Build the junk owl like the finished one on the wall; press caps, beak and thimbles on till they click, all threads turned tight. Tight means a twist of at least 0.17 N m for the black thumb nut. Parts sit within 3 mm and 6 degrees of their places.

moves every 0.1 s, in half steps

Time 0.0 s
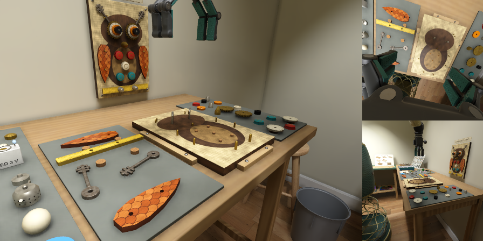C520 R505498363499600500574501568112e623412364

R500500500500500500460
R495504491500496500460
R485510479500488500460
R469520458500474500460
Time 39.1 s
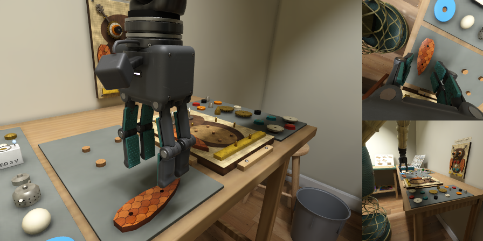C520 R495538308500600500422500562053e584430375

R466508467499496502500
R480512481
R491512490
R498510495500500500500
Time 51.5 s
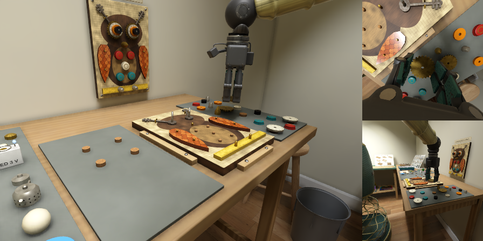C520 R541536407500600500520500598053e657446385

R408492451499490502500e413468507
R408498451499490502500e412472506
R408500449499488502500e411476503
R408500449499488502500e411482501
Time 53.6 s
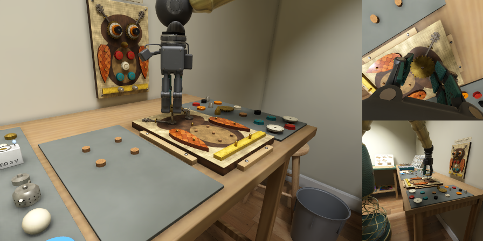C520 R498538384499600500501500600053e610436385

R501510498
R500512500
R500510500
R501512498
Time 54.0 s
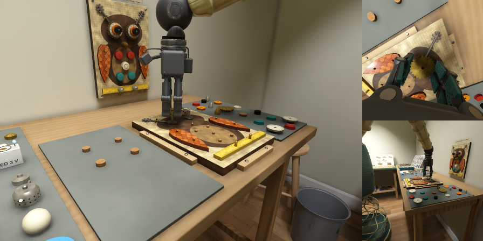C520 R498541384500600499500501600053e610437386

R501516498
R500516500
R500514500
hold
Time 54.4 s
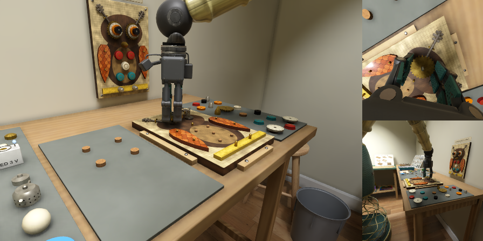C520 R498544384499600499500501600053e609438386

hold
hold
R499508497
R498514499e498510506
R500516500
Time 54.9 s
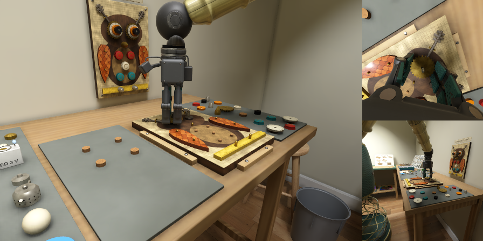C520 R498546384500600500500500600053e608439387

R500512500500500500510
R501506498500500500508
hold
R500500500
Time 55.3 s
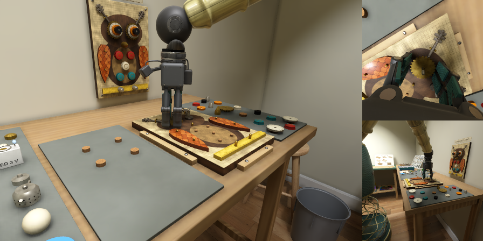C520 R498548383500600499500501600061e608439387

hold
hold
hold
R500482500
R501464503
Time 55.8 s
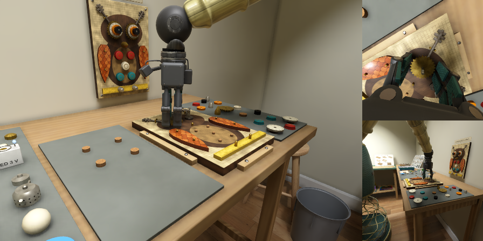C520 R498547384500600499500501600061e608439387

R516450515502498501500e534490496
R535450531500496500507
R555468552500492500500
R567488565500490500500e575520512
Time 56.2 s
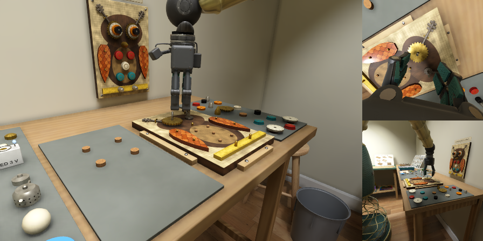C520 R505537391499600500497500600068e619438387

R571498571500490500500e578530516
R574500574500490500500e577530513
R575500573501490498500e572528509
R573500570501490498500e569528506
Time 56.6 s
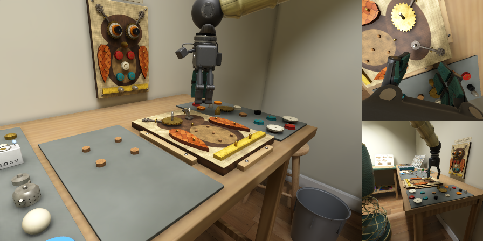C520 R519537404499600500490500599068e636444390

R573500572501492498500e567530505
R573498570501492498500e564530502
R569500566501490498500e558528499
R560500560501492498500e549526500
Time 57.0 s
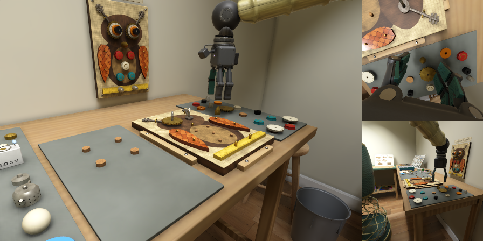C520 R537537422499600499482500598068e650451390

R546502546500494500500
R532506532500496500500
R517510517503496499500
R504510506
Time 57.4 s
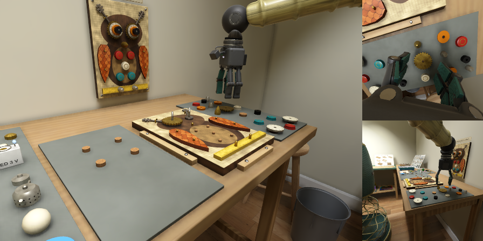C520 R545538429499600499479501598068e656455390

R500508500
R501506498
hold
R498500499
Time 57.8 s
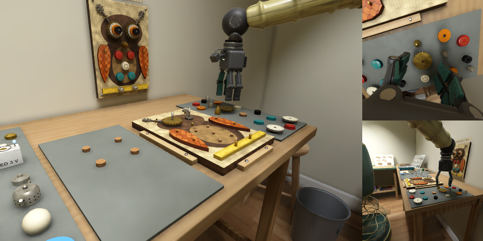C520 R545540430499600500478500598068e656455390

hold
hold
hold
R500514500
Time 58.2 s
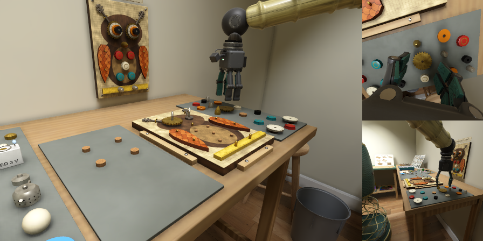C520 R545540430499600500478500598068e656455390

R498528499
R498540499
R500540500
R501532498e499516508
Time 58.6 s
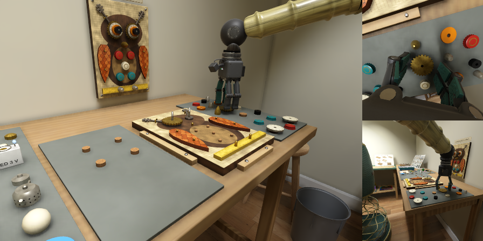C520 R545549430500600500478500598068e655457392

R501520498
R500508500
hold
hold
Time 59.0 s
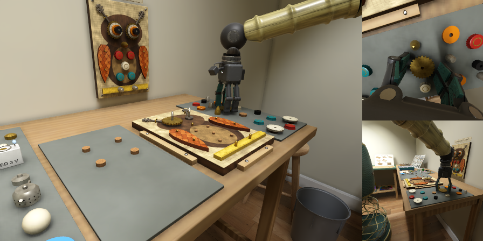C520 R545551430499600500478500598068e655459393

R498500499498500499475
hold
hold
R501498498
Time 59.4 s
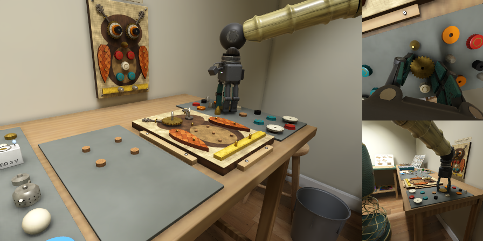C520 R545551430500600499478501598053e654459393

hold
hold
hold
R499482497
R497464497500496500500
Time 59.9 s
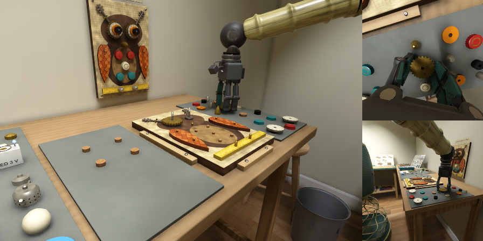C520 R545548430500600499478501597053e655458392

R488442487502482501500
R474430474500468500500e495480491
R457442457500460500500e477480497
R443466443500458500500e461478500
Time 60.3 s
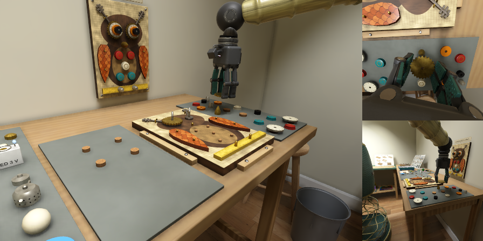C520 R538536423499600500454500589053e653454391

R435484436500458500500e452480502
R432494432500458500500e447486505
R434500433500458500500e444488506
R433500435500460500500e444488506
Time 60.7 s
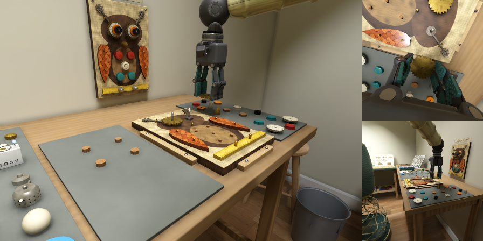C520 R524535409500600500429500570053e641450392

R437500436499462502500
R443502443497464501500
R457504457497472501500
R469508470500480500500
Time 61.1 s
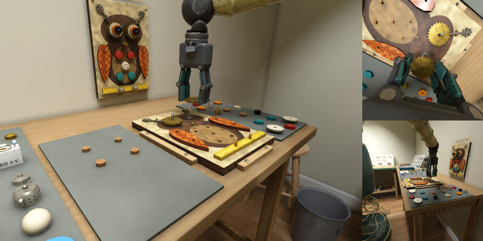C520 R512536398500600499414500551053e630448392

R481508482500488500500
R489508489500492500500
R496506494
R499506497499498502500
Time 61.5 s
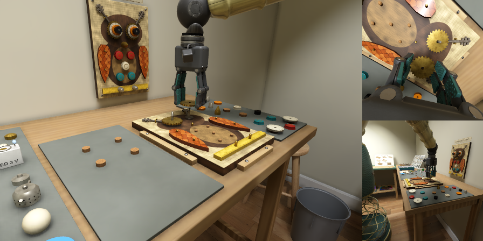C520 R510538396500600499411500546053e626447392

Re505510504
hold
hold
hold
hold
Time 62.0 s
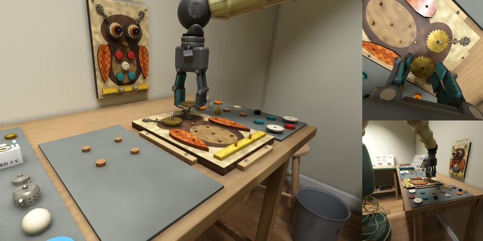C520 R510538396499600499411500546053e627449393

hold
hold
R501504498
R500508496
R499510497
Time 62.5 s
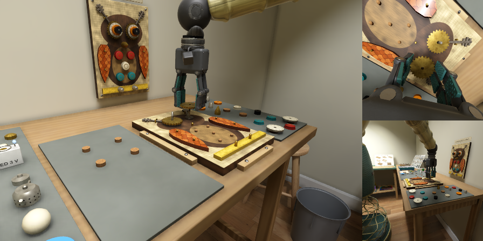C520 R510540395499600499411500546053e627449393

R498510499
R500514500
R501516498
R501516498
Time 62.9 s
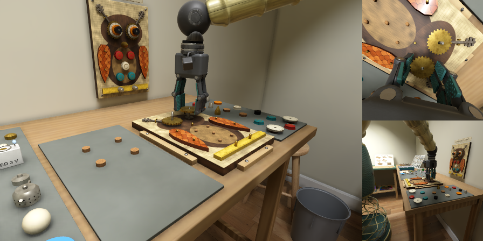C520 R510543395499600499411500546053e626450394

R501512498
R500506500
hold
hold
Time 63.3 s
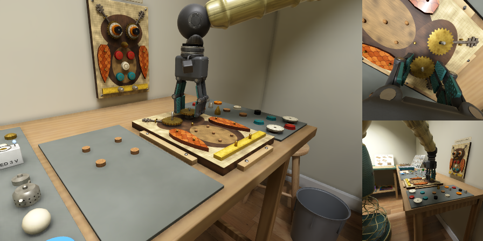C520 R510544395499600499411500546053e626450394

R499500497503500499500
hold
R500498500500500500500
hold
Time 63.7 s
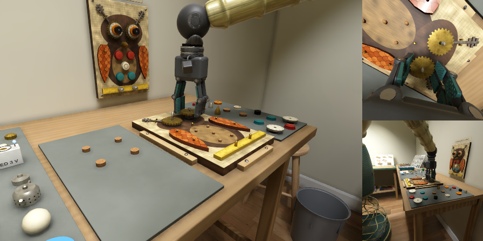C520 R510544395500600500411500546053e625450394

R500500500
R499506497
R499514497
R500514500e498510506
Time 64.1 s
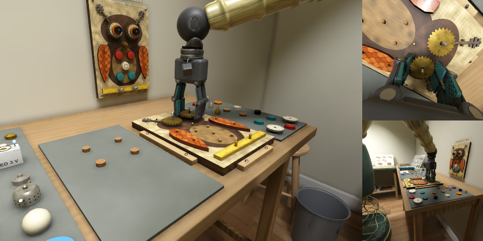C520 R510546395500600500411500546053e625450394

R500512500500500500510e500510506
R500506500500500500508
hold
hold
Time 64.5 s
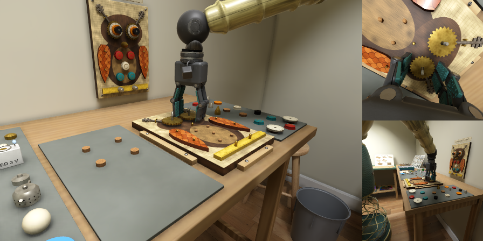C520 R510548395500600500411500546061e625452395

hold
hold
R501484498
R503464499
R517446496500508500500
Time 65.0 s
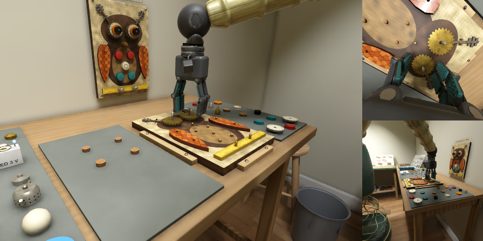C520 R511543395499600500412500547061e626450394

R538444491500516500493e549482485
R565462487500524500500e574492486
R586486483500532500500e589502488
R595498482500534500500e598508485
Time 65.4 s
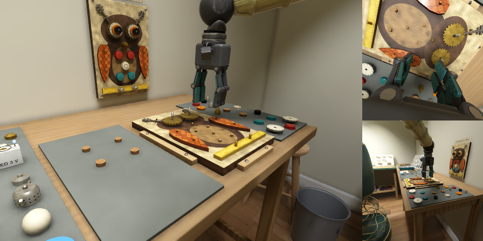C520 R524536393499600500421499561054e641448391

R598500481501534498500e599516483
R598500481499534497500
R598500481498536499500
R598500481498536499500
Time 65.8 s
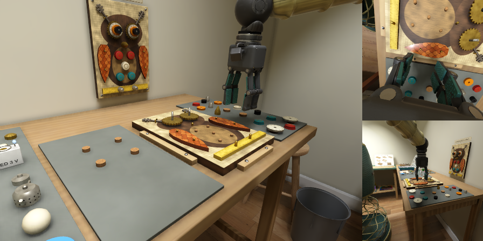C520 R548536388498600500442499582054e664453386

R595500482499534497500e601548478
R591502482499532497500
R581502485501528498500
R561504488501522498500
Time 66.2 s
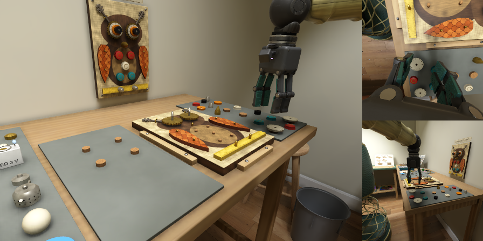C520 R567536385498600500462499592054e685465381

R540506492499516497500e541554495
R521510495499510497500e518546503
R512514498499506497500e507530505
R504510500501504498500
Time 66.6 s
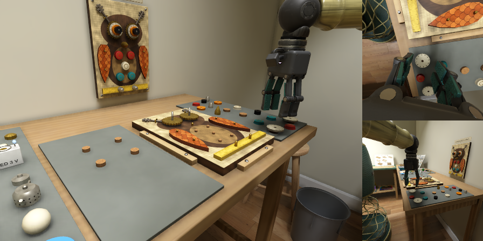C520 R571539384499600500469500595054e691475380

R500506500
hold
hold
hold
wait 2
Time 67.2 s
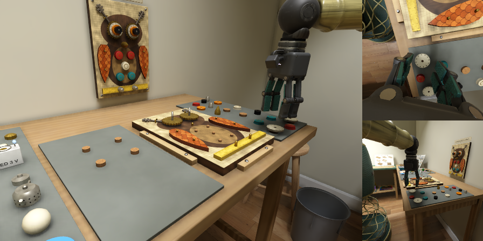C520 R571539384499600500469500595054e692475380

R501514498500502500500
R501528498
R500540500
R500542500
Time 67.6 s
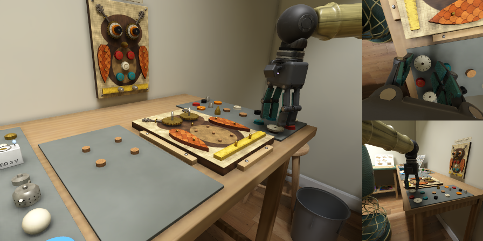C520 R571546384499600500470500595054e691477381

R501532498
R498518499
R498508499
hold
